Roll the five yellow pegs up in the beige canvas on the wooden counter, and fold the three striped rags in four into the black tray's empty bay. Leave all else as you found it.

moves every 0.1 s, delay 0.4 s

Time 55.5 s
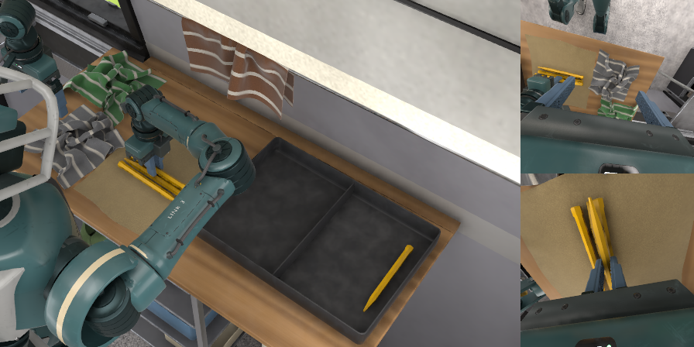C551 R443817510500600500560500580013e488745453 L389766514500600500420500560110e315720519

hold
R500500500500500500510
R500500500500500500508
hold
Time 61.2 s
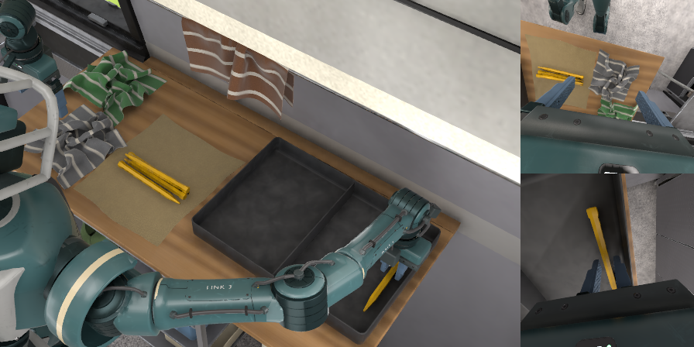C551 R570818443500600500580500439023e519750390 L389766514500600500420500560110e315720519

hold
hold
R500500500500500500495
hold
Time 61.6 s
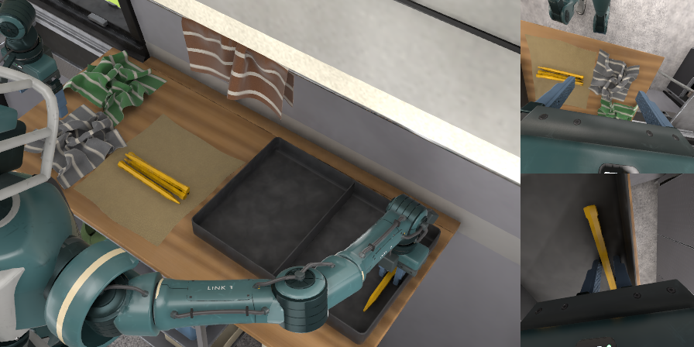C551 R570822443500600500580500439023e519752390 L390766514500600500420500560110e315720519

R500500500500500500495
hold
R501500500500500500496
hold
R500500500500500500496
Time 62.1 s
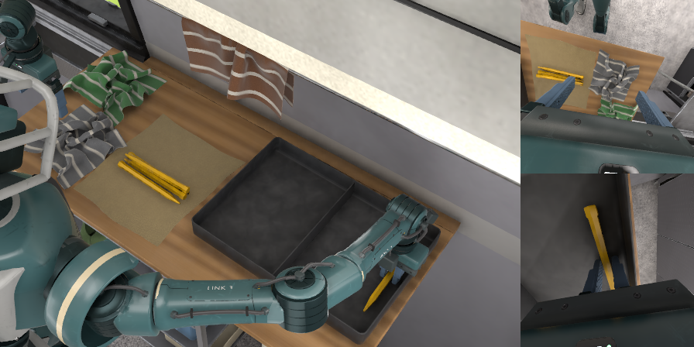C551 R570822443500600500580500439018e519752390 L389766514500600500420500560110e315720519

R499500500500500500504
hold
hold
hold
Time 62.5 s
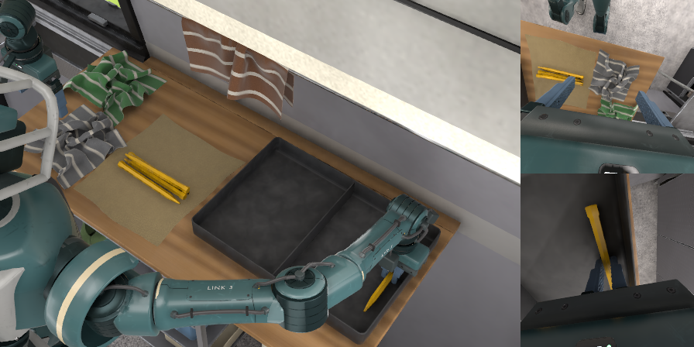C551 R570822443500600500580500439013e519752391 L389766514500600500420500560110e315720519

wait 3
R500486500
R500471500
R499467500e498485497
R497472500
R493477502500496500500
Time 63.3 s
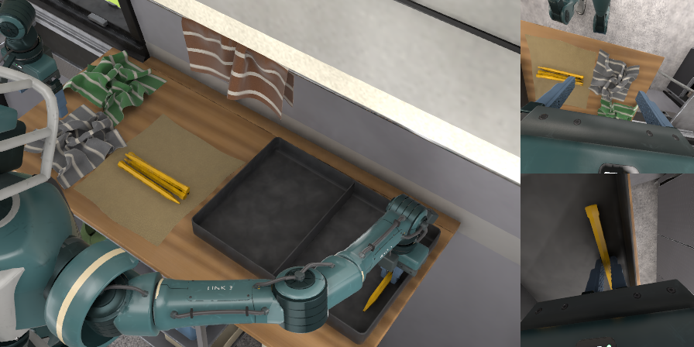C551 R570822443500600500580500439013e519752390 L389766514500600500420500560110e315720519

R489482504500491500500
R480485509500488501500
R471487514500487501500
R465490517500487500500
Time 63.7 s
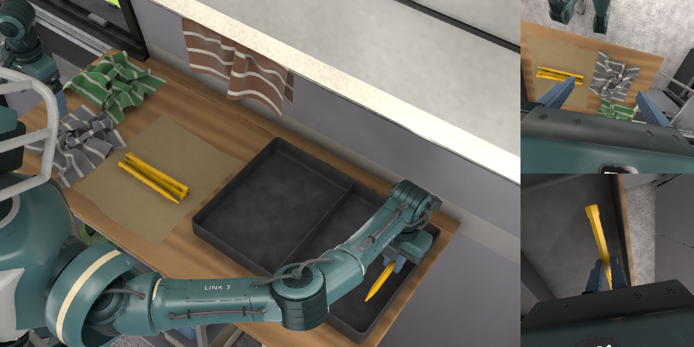C551 R569809443500600500580500439013e518747389 L389766514500600500420500560110e315720519

R462492518500486500500e499493497
R462496518500486501500e499493500
R463498518500487501500e499495502
R463500518500488500500e500497505
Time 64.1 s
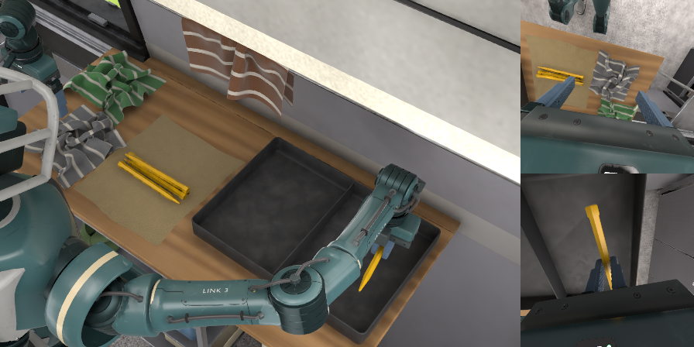C551 R561802447500600500588500453013e517744386 L390766514500600500420500560110e315720519

R462500519500487500500e500497507
R461500520500487501500e500497510
R460501521500487501500e499494512
R459500522500487501500
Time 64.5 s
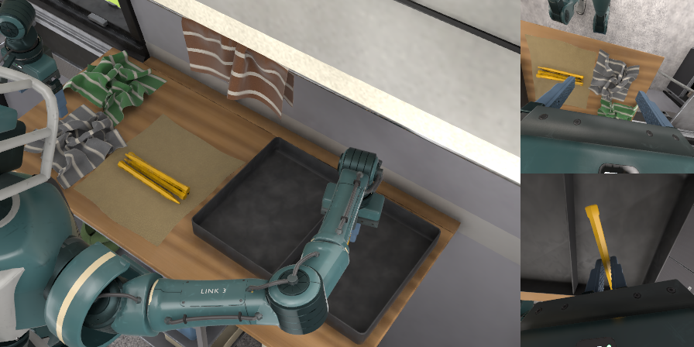C551 R544800454500600500596500472013e517741385 L389766514500600500420500560110e315720519

R458500522500487500500
R457501522500486500500
R457501522501486501500
R457500523501487501500e495492527
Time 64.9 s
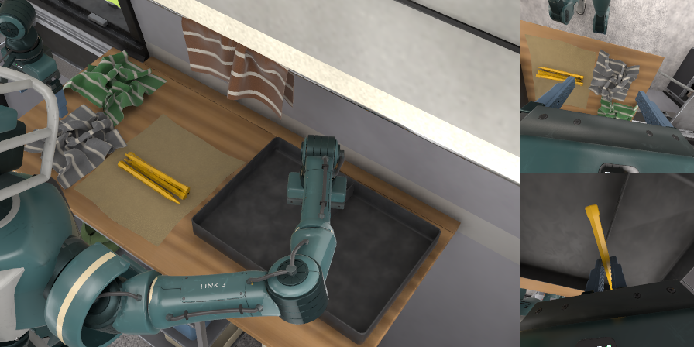C551 R530800462500600500599500489013e517740389 L389766514500600500420500560110e315720519

R457501523500487500500
R457501523500487500500
R458501522500487501500
R459501521500487501500
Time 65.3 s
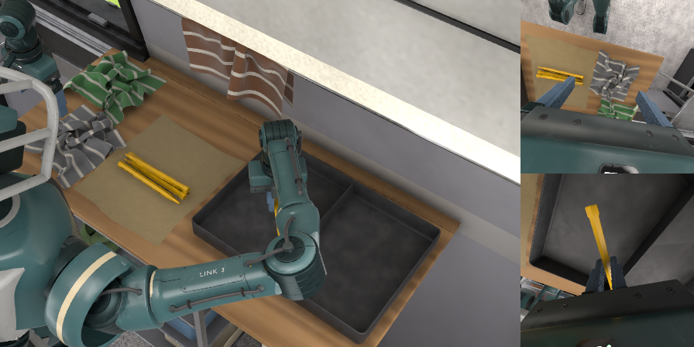C551 R509800473500600500599500512013e516738399 L389766514500600500420500560110e315720519

R459501521501487500500e487495532
R460501521501487500500e485495532
R461501520500487500500e484497531
R462502519500488501500e484500530
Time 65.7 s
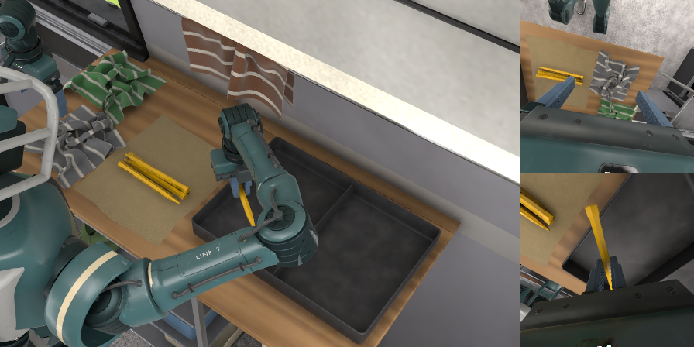C551 R490801483500600500595500532013e513735412 L389766514500600500420500560110e315720519

R464502518500488501500e483501529
R465502517500489500500
R467502516501489500500
R469503515501489500500
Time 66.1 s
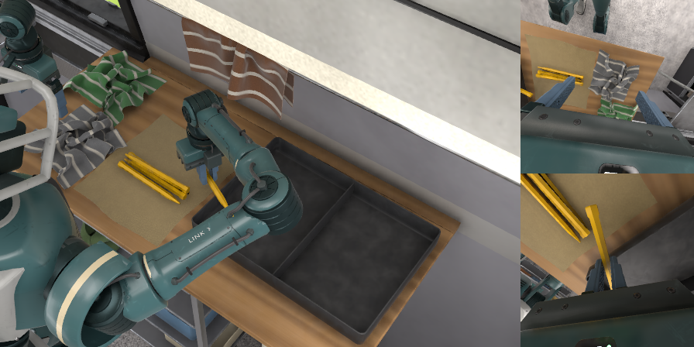C551 R473801492500600500587500550013e507734427 L389766514500600500420500560110e315720519

R471505514500490500500
R472510513500491500500e481504521
R474514512500491500500
R476516510500491500500
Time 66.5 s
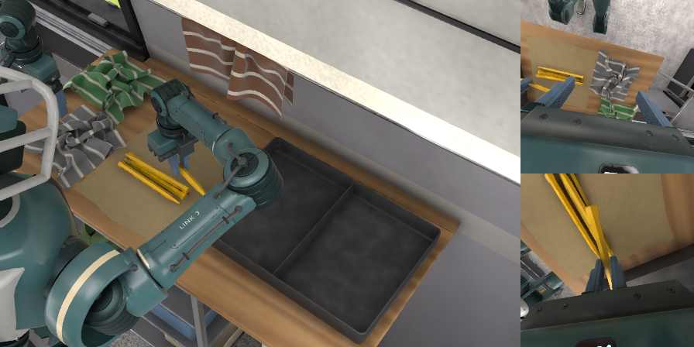C551 R459802499500600499578500563013e499735439 L389766514500600500420500560110e315720519

R479516509501492501500
R487509506
R496503502500499500500
hold
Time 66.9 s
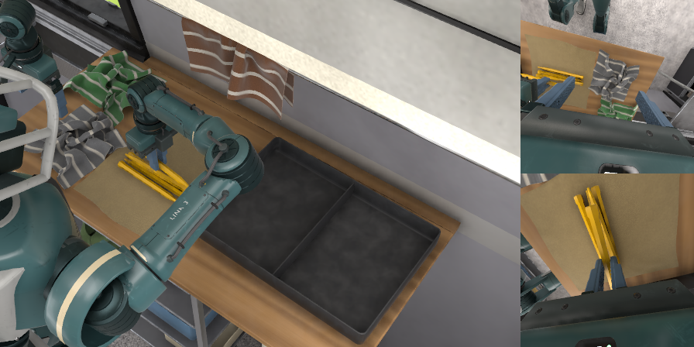C551 R445806505500600499566500575013e491737448 L389766514500600500420500560110e315720519

hold
R500503499
R500506500
R500508500
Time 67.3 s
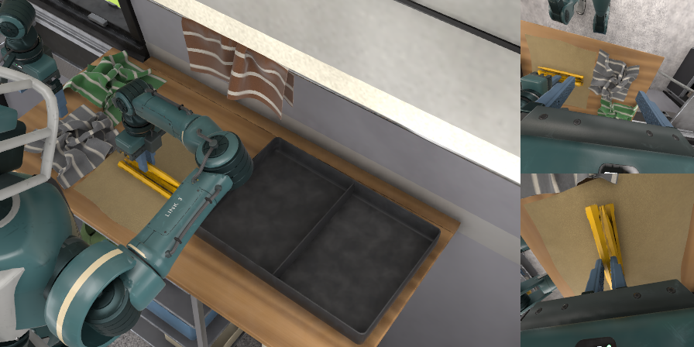C551 R439811508500600500561500580013e487740452 L389766514500600500420500560110e315720519

R500510500
R500510500
R500507500
R500503500
